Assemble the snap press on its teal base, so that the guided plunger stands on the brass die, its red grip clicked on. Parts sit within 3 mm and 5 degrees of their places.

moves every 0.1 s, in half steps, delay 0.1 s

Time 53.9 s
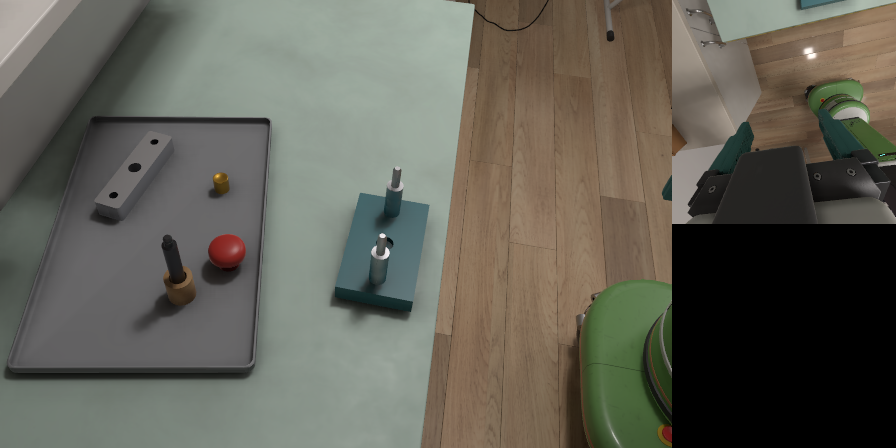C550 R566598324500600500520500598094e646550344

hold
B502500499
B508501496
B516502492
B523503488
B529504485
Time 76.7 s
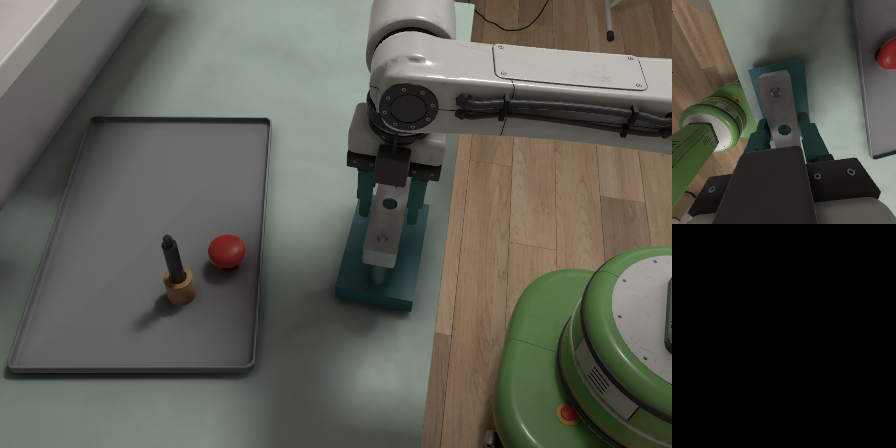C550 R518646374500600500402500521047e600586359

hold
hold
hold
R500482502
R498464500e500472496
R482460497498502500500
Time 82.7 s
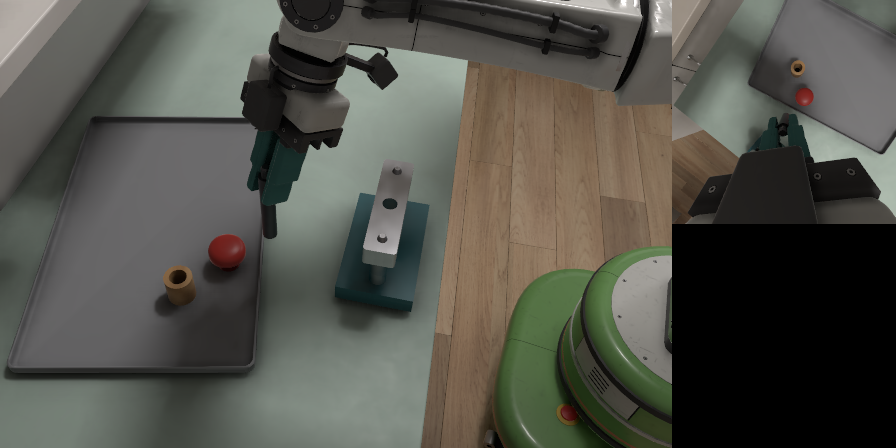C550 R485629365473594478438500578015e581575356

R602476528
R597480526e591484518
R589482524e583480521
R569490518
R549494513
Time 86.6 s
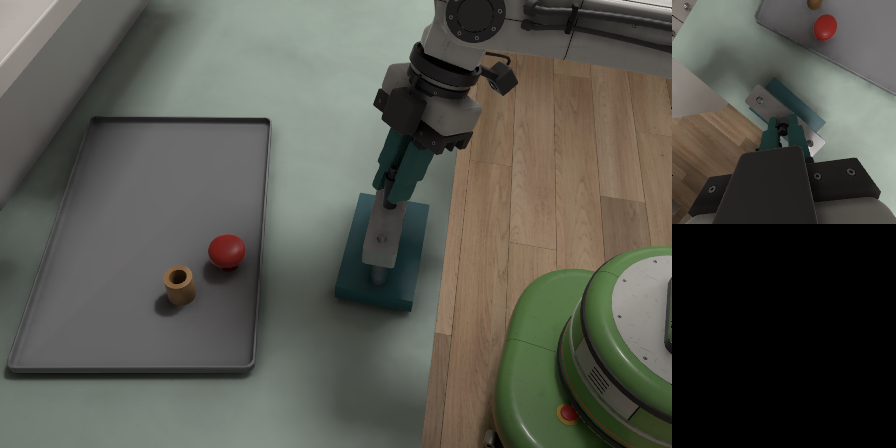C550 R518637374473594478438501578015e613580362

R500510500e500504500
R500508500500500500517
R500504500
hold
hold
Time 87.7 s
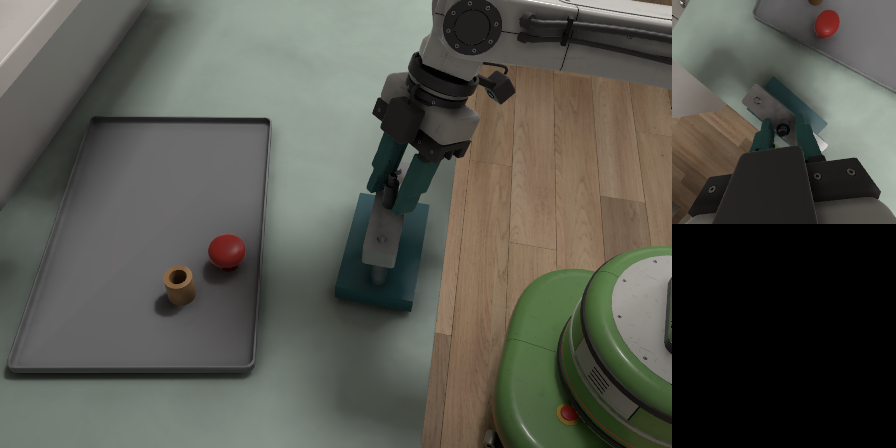C550 R518640374473594478437501578032e613581362

R502448500
R498438498502500500500
R475450490502500498500
R449474483504500496500e441476480
R427502481509500491500e409488474
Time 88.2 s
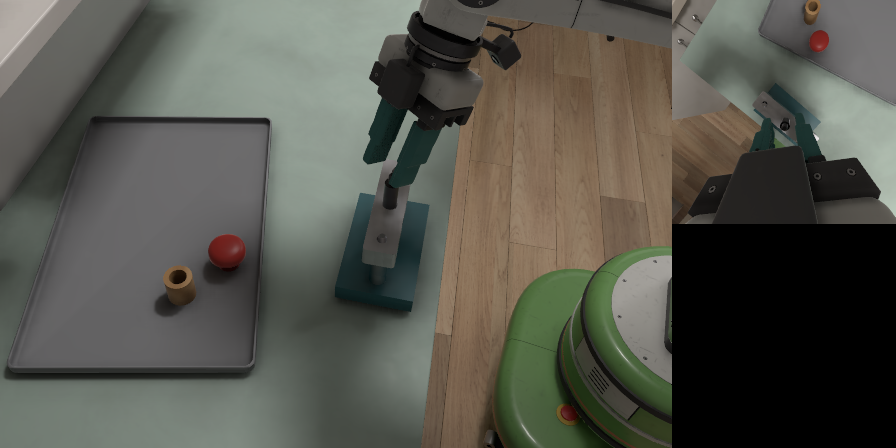C550 R515628373473594479438500579032e611575362

R413524483511500485534e385500475
R405540488513500483500
R406548494513500481500
R410554500515500481500
R412556502515500483500
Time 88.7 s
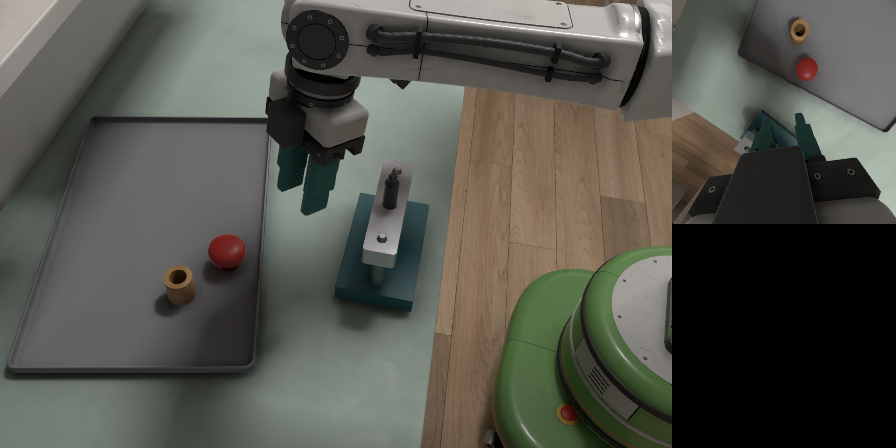C550 R491636369488599490438500578035e582576357

R422556503513500485500e393528515
R432554504509500487500
R450544503506500492500
R466534502
R482520499
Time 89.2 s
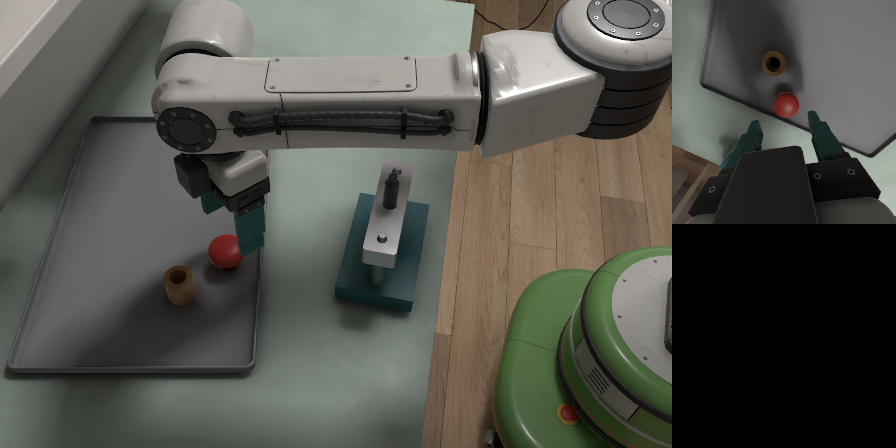C550 R473650370500600501438500578066e556584360

R492510499
R498504500
hold
hold
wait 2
R498512500500500498500
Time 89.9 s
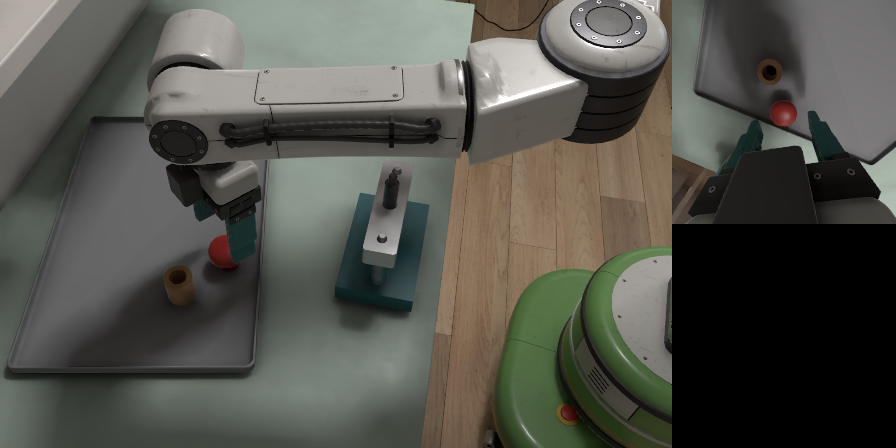C550 R472652370499600500438499578066e554586361

R498528498500498498488
R498540500
R500542498
R502532500
R502518500e500500500
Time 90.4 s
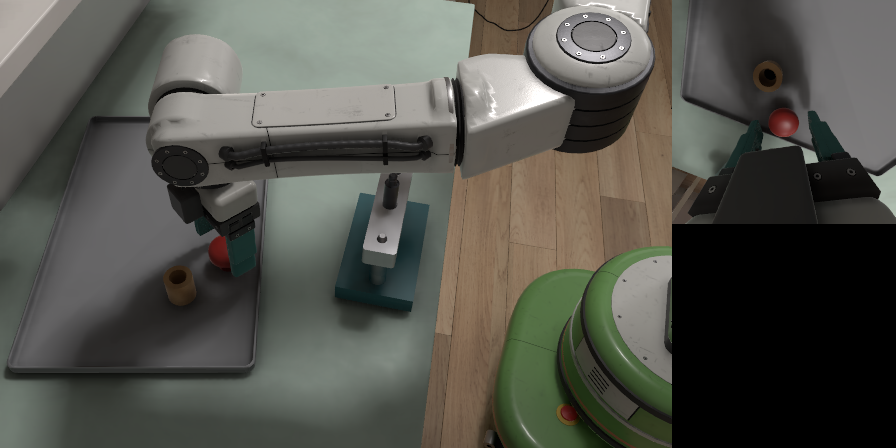C550 R471659370500600500437500578062e553590362

R500506500e498496500
hold
hold
R502500500498500500460
R502500500498500500460
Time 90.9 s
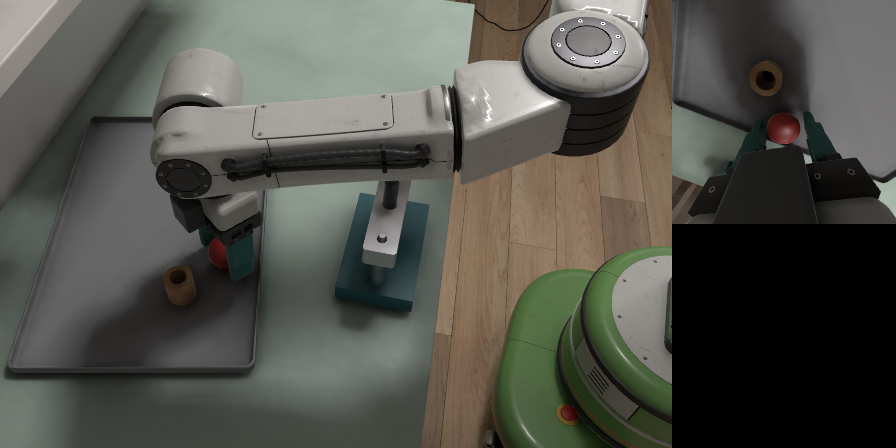C550 R471662370500600500437500578054e553591362

R500498500500500500460
hold
R500500500500500500460
R500500500500500500490
R500498500500500500490
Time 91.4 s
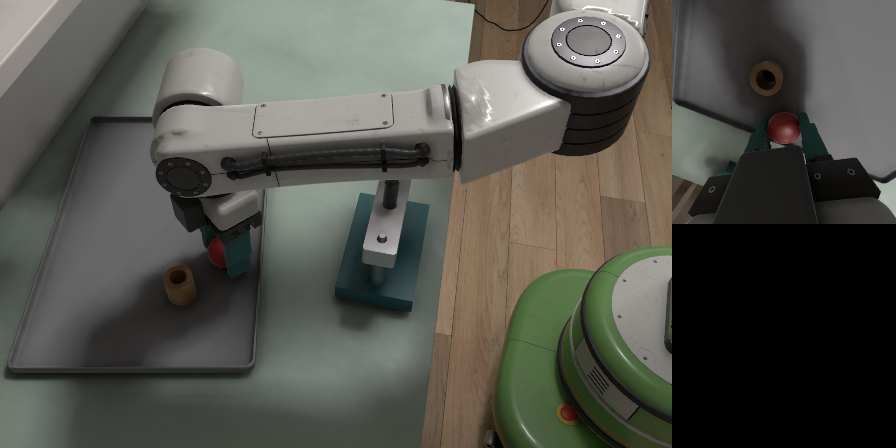C550 R471662370500600500437500578042e553590362

R500482500500500500490
R500466500
R500458500
R500460500
R502474500
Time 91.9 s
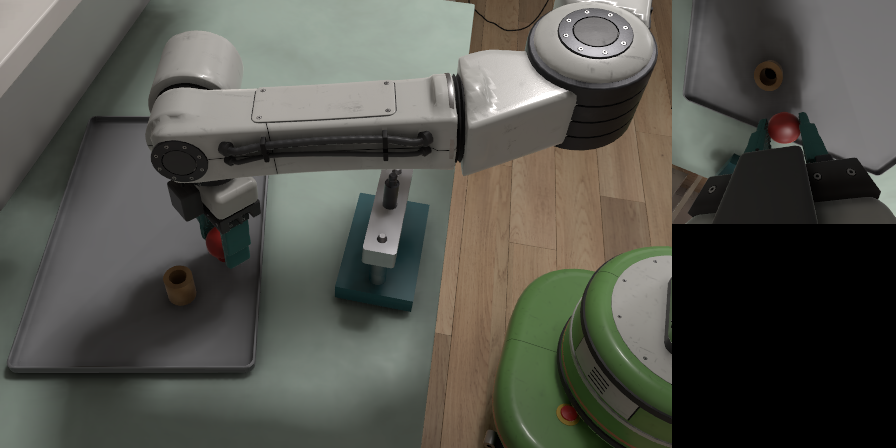C550 R471657370500600500437500578042e553588362

hold
hold
hold
R508492501
R518480501
R538462500e537476486
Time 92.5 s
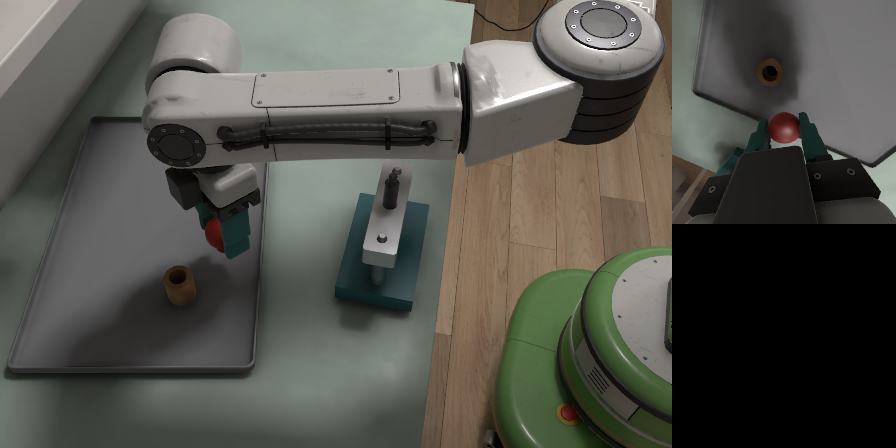C550 R472653370500600500437500578042e554586361

R556450502e553470483
R570442502e569464482
R574438505
R578438505
R580440505
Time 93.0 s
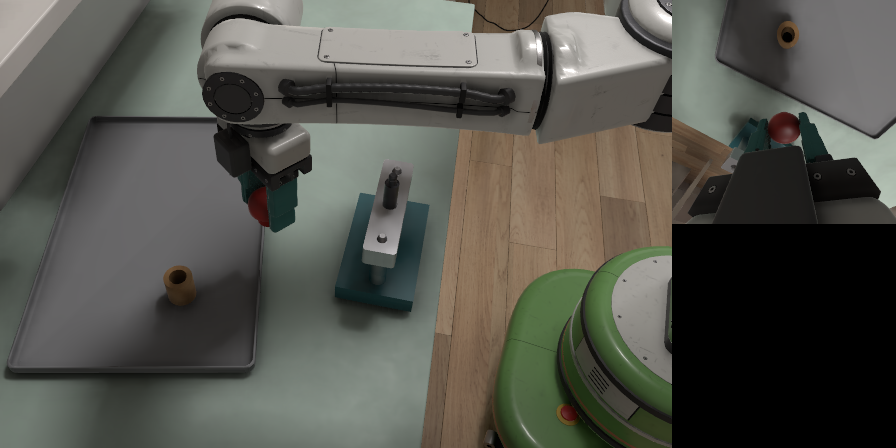C550 R487640370500600499437500578042e568578357

R582442507
R582444507e578466501
R580454509e576468505
R574466509
R558486510
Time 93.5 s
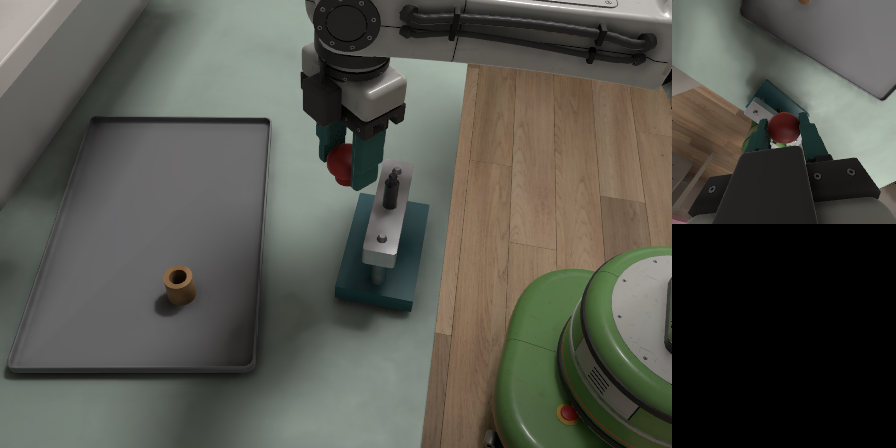C550 R506626372500600499437500578042e589570357

R542498507502502500500
R524508505
R512506503
hold
hold
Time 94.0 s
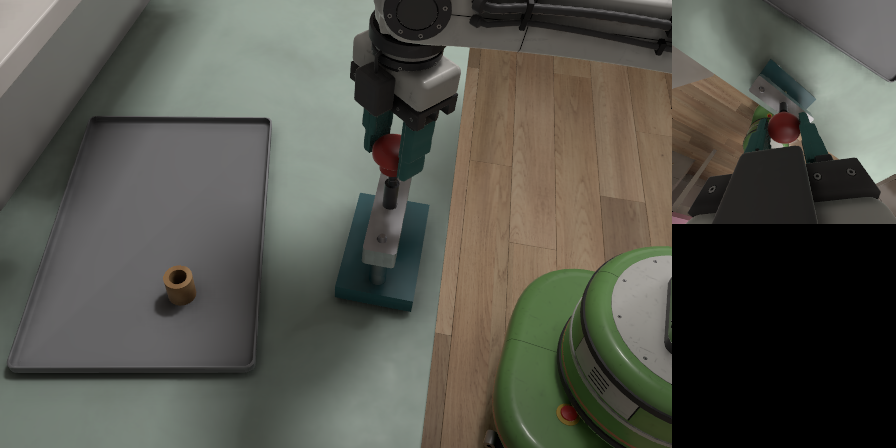C550 R518625374500600500438500578042e599571358

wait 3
R500502500
R500506500498498500500
R500510500
R500510500
R500510500
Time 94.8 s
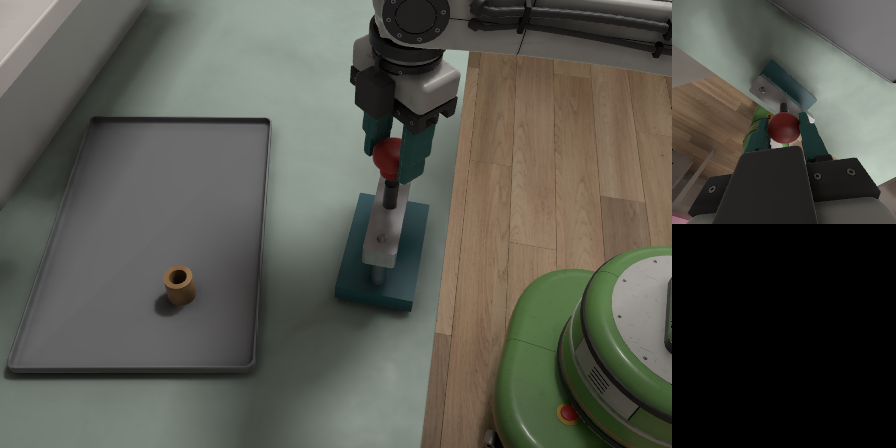C550 R518626374500600499437500578042e599572358

R500510500
R500510500
R502514500
R502520500
R500500500
hold
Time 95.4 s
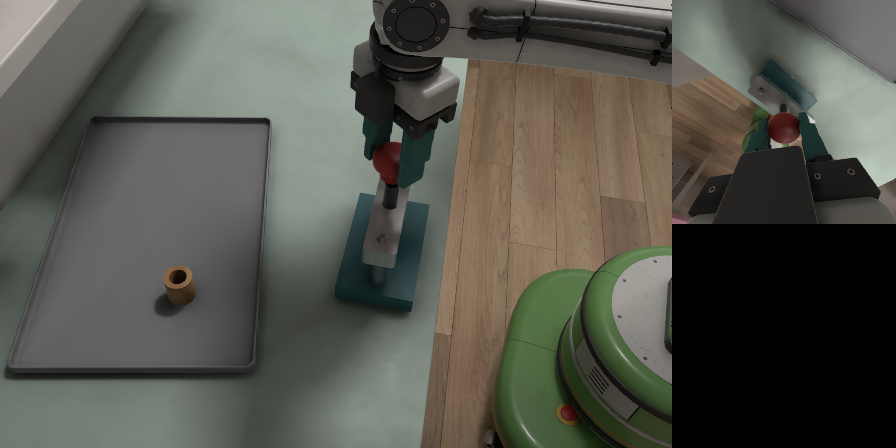C550 R518627374500600500437500578042e599573358

hold
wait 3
R500494500
R500488500
R500488500
hold
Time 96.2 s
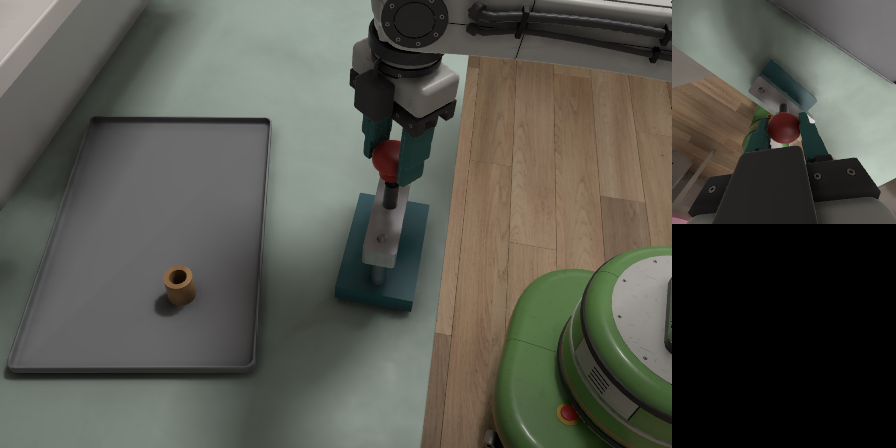C550 R518626374500600499437500578042e599572358

hold
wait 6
R502502500
R504504502502500500500
R506508502
R504510502
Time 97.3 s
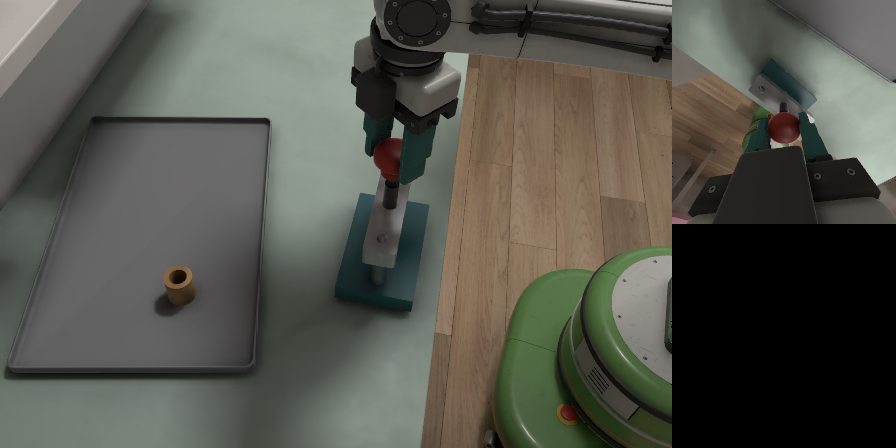C550 R518626374500600500437500578042e599572358

R500510500
R500510500
R500512500
R500512500
R500512500
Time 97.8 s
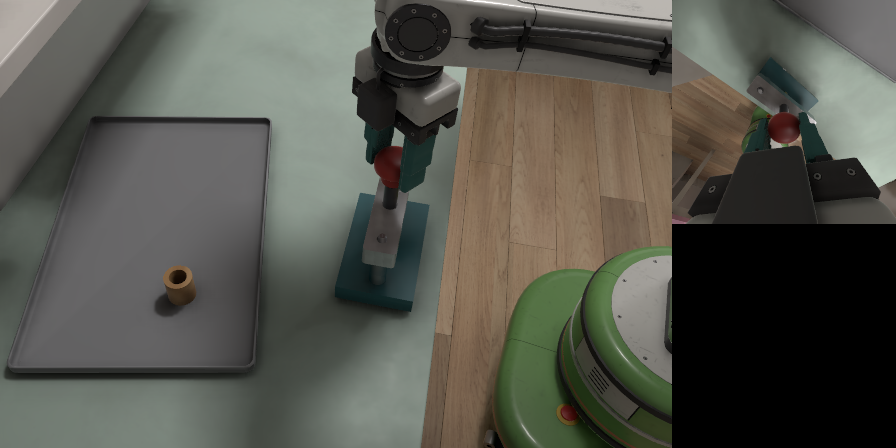C550 R518629374500600500437500578042e599574358

R500510500
R500512500
R500516500
R500520502
R500500500
hold
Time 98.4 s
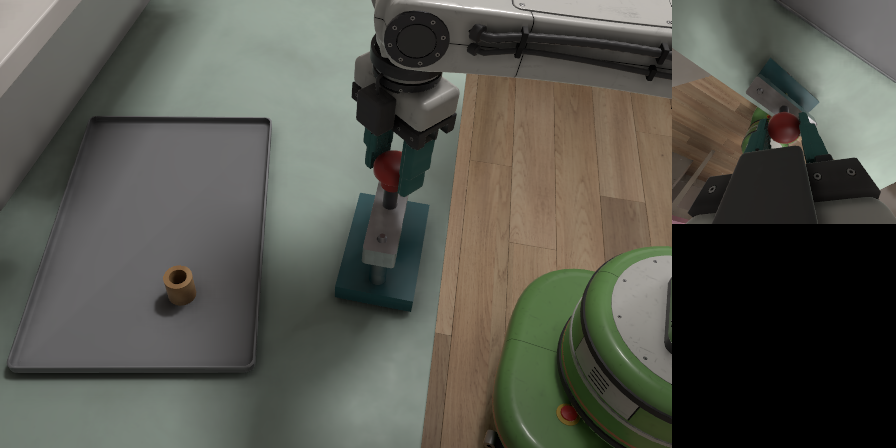C550 R518631374500600500437500578042e599575358

hold
hold
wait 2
R502494502
R502488502
R500488500
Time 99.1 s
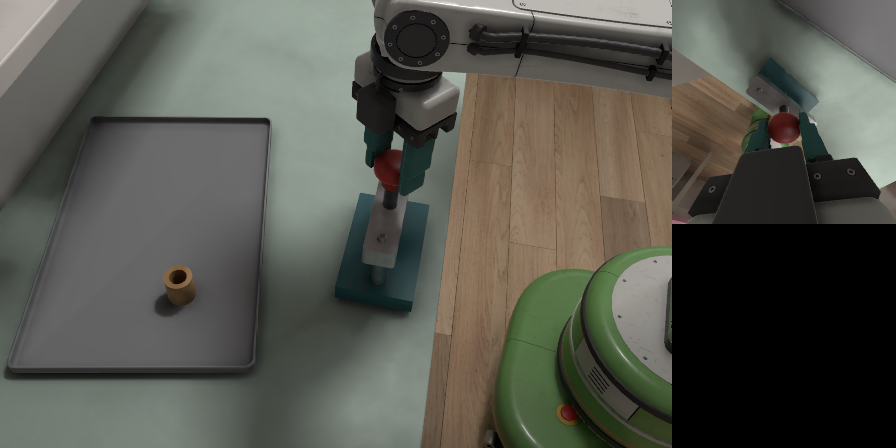C550 R518630374500600500437500578042e599576358

hold
hold
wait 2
R502502502
R502508502500500500522
R502508500
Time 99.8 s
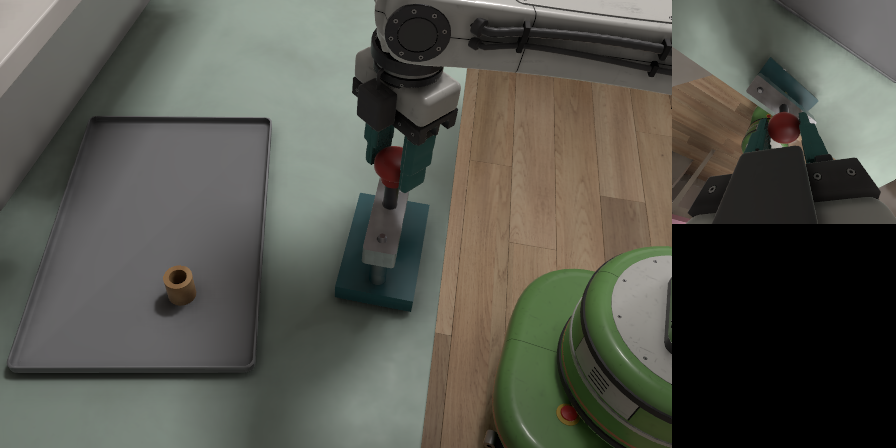C550 R518630374500600500437500578042e599575358

R500504500
hold
hold
R500490500
R500480500
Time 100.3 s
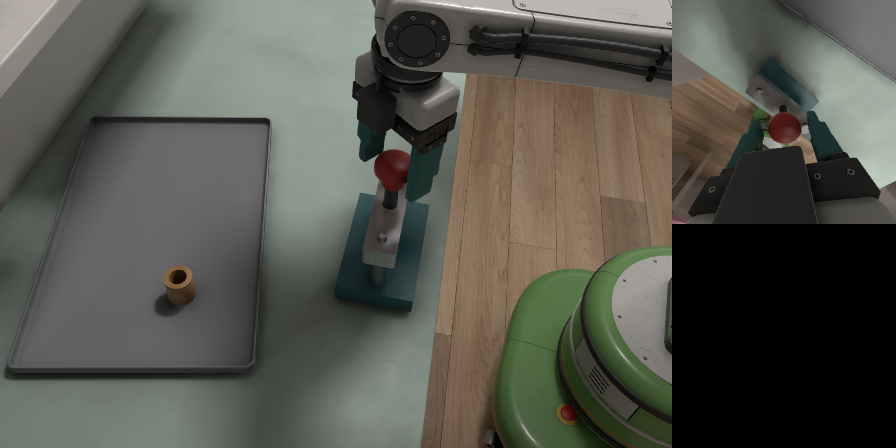C550 R518630374500600500437500578064e599576358

R500468500
R502460500
R510450499e510468503
R518442497e520464505
R524436496e526464508
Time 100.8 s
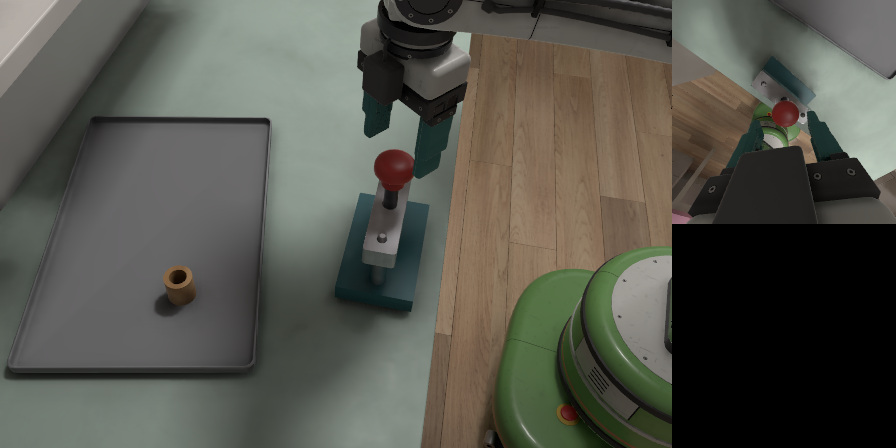C550 R520620374500600500437500578064e600571359

R526438494e525466510
R524446496
R518460497
R510476499
R506488498
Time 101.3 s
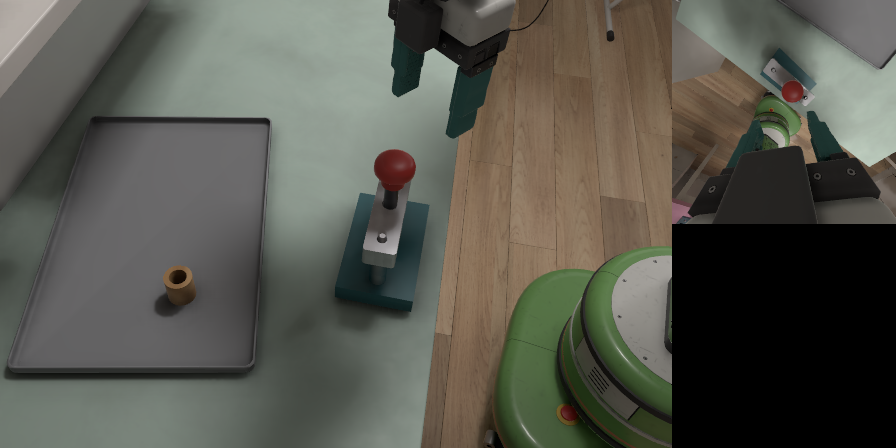C550 R525606373500600500437500578064e606563361

hold
R500498500
hold
hold
hold
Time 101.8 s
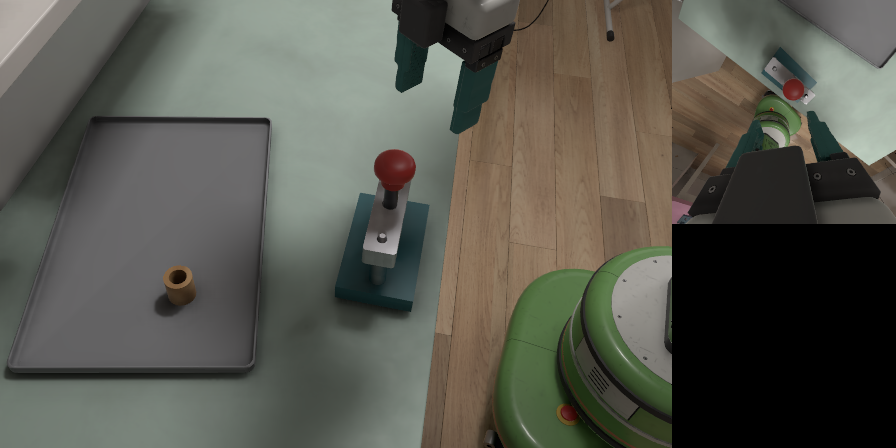C550 R526606373500600500437500578064e606562361

hold
hold
hold
hold
